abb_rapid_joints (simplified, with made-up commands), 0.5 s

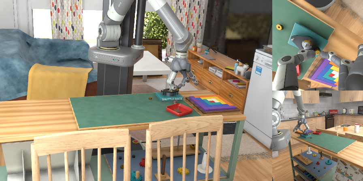R joints -49 31 22 107 -29 51 -84, 267 511 905, 0 0 -100, -87 50 0, 11, tips 0 -18 158, 30 124 157, 0 16 161, -30 125 157. Torso joints 743. Base. Camera 1932 751 1494, -90 -26 -35, -29 95 6
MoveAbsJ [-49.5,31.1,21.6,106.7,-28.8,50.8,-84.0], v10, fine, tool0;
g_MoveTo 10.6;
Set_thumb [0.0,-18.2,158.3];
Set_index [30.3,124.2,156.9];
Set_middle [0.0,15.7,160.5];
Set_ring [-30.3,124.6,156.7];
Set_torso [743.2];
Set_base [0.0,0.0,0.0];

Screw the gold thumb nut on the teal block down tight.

MoveAbsJ [-54.4,30.5,15.5,106.4,-24.1,50.2,-59.4], v50, fine, tool0;
g_MoveTo 0.0;
Set_thumb [0.0,-15.7,156.3];
Set_index [30.3,116.4,163.1];
Set_middle [0.0,11.5,157.7];
Set_ring [-30.3,115.9,163.9];
